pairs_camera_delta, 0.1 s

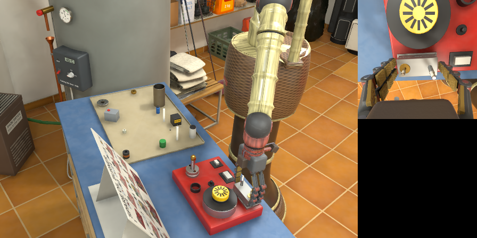R 232 245 1255, -3 82 57, -42 -53 74, 97. Base. Camera 997, 2 -82 -57

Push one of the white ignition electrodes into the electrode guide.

position x=+0 y=-5 z=-2
